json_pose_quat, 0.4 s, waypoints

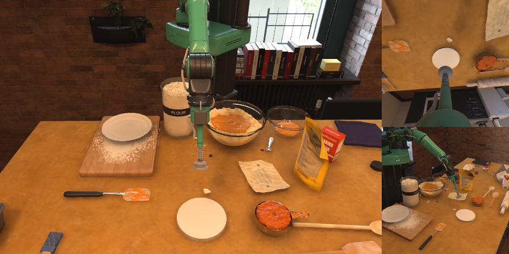R 547 508 149, 27 29 -92, -71 71 1, 40. Camera 987 895 687, -59 -57 -57, -70 72 0
{"arm": {"position": [0.547, 0.508, 0.149], "rotation": [0.185, -0.373, 0.905, 0.081], "gripper": 0.040}}

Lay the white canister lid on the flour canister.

{"arm": {"position": [0.546, 0.507, 0.064]}}
